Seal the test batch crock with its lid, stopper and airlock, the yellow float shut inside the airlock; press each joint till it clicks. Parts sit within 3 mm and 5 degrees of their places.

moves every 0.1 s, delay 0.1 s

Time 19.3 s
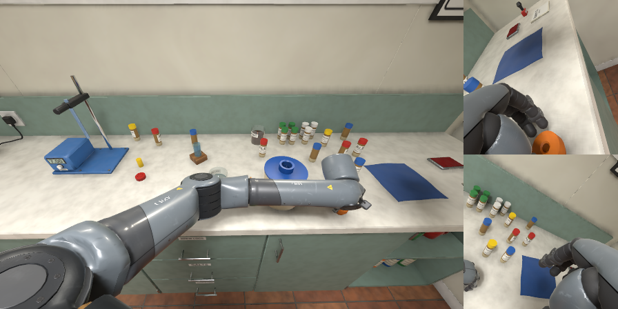C539 R617540309500600500536500593096t517487622i529606623m506607625r482607621e610509197 L595625341500600500410500455043t517483624i526424625m506424625r487460567e484581316 E521539

Lt500490500i499511500m500512500
Lt500498499i500502499m500500499
Lt501489497i500505498m500501498r500500498
Lt502480495i499508497m500505497r500500497
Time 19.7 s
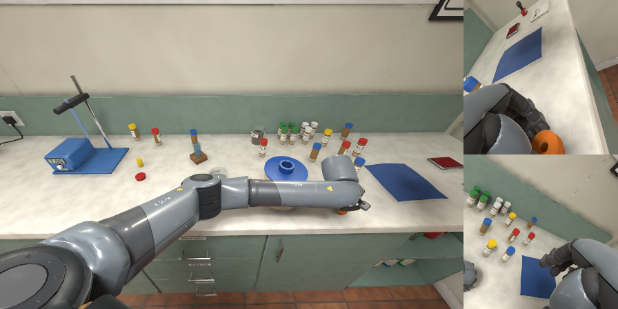C539 R617540309500600500536500593096t517487622i529606623m506607625r482607621e610509197 L595626341500600500410500455033t516479624i526429625m506430624r487460566e484581316 E521539

Lt502480495i499510497m500507497r500500497
Lt503480495i499513497m500510497r500500497
Lr500500497
Lt503480495r500500497
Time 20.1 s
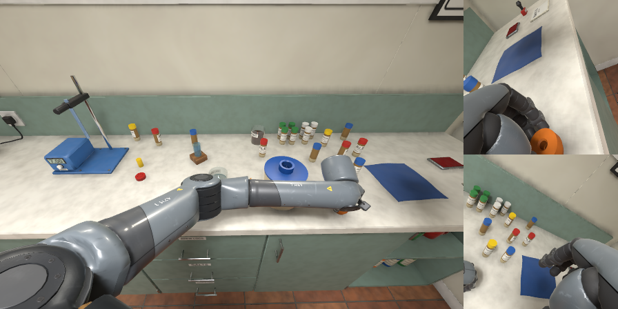C539 R617540309500600500536500593096t517487622i529606623m506607625r482607621e610509197 L595626341500600500410500455031t516478623i526429625m506431624r487460563e484581315 E521539

Lt502486497i499509498m500506498r500500497
L500499500r500500497
L500495500
L499488500r500499498
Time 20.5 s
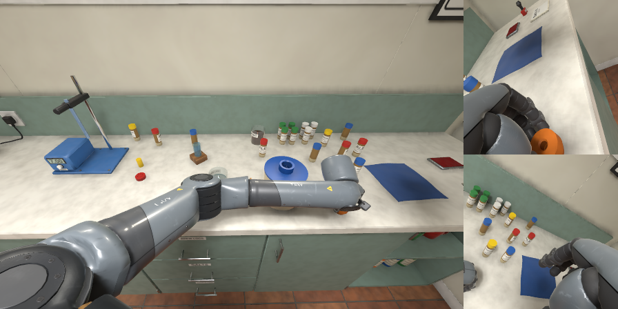C539 R617540309500600500536500593096t517487622i529606623m506607625r482607621e610509197 L595625341500600500410500455032t517478623i526429625m506431624r487460559e484581315 E521539

L495478502500499500500e495489508
L490469504
L485460505500498500500r500499499
L481456506500496500500
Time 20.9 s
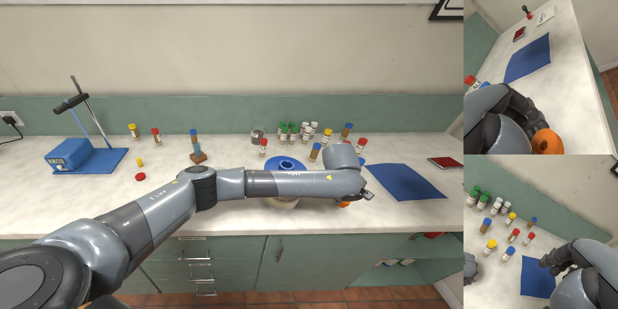C539 R617540309500600500536500593096t517487622i529606623m506607625r482607621e610509197 L592614342500600500411500454032t517478623i526429625m506431624r487459557e481577318 E521539

L477454508500495500500t502483496i499510498r500499499
L472455510500495501500t502481496i499511498m500507498
L468459511499495501500t502479495i499513497m500508497r500499500
L465462513499495500500
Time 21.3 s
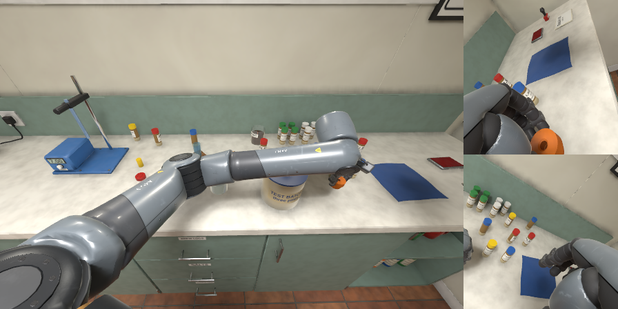C539 R617540309500600500536500593096t517487622i529606623m506607625r482607621e610509197 L581595345500600500415500448031t517478623i526429625m506431624r486458556e474572323 E521539

L461467514500495500500
L457472515500495501500e467489508
L455479516499496501500e465494505
L454485517499496500500e464499502
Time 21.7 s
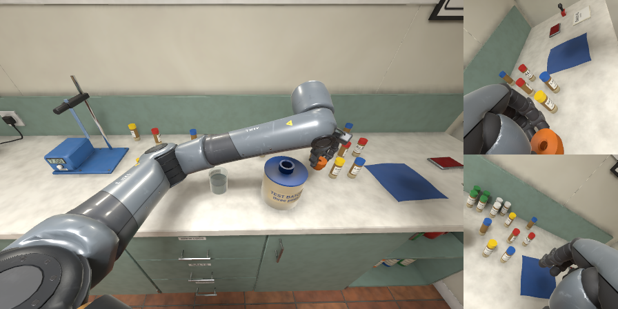C539 R617540309500600500536500593096t517487622i529606623m506607625r482607621e610509197 L564581352500600500419501442031t516478623i526429625m506431624r486457557e462568327 E521539

L458495515500496501500e467501500
L466503513
L479508508499499500500t503482496i499511498m500507498
L490508503499499500500t502486497i499509498m500505499
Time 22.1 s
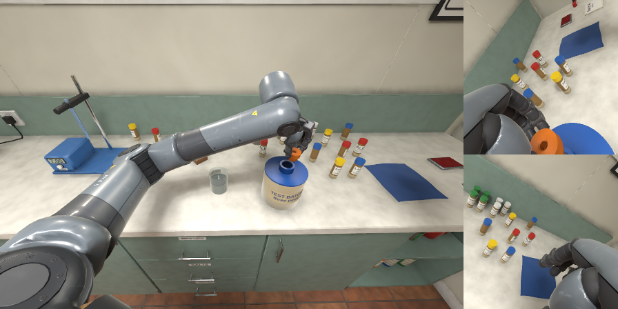C539 R617540309500600500536500593096t517487622i529606623m506607625r482607621e610509197 L547580358500600500421500438031t517478623i526429625m506431624r486457557e446569327 E521539

L497505501
hold
hold
hold
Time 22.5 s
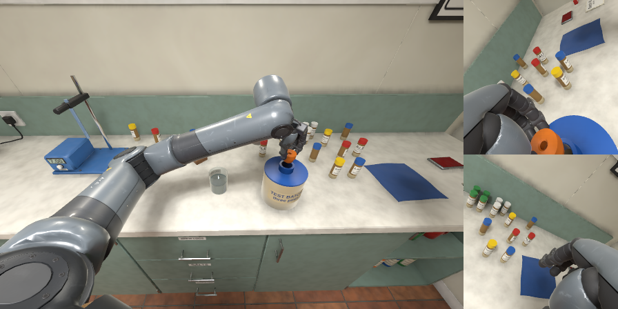C539 R617540309500600500536500593096t517487622i529606623m506607625r482607621e610509197 L545582358500600500422500438032t517478623i526429625m506431625r486457557e444570327 E521539

L499504500
L500507500
L500509500499500500500
L500510500
L500511500
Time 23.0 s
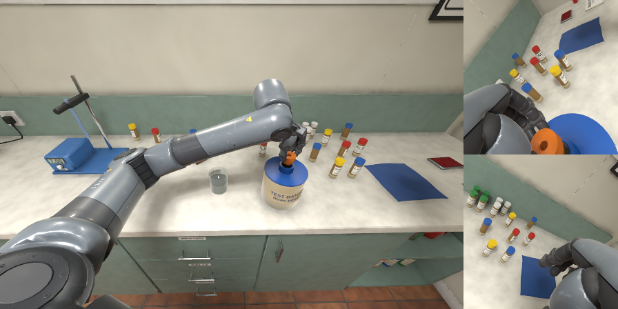C539 R617540309500600500536500593096t517487622i529606623m506607625r482607621e610509197 L545585358500600499422499438032t517478623i526429625m506431625r486457557e444572326 E521539

L500510500
L500508500
L500507499
hold
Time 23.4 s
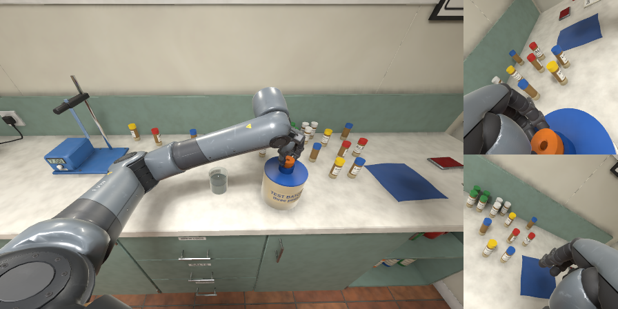C539 R617540309500600500536500593096t517487622i529606623m506607625r482607621e610509197 L546589358500600499422499438032t517478623i526429625m506431625r486457557e443574325 E521539

hold
L499500500
hold
hold
hold
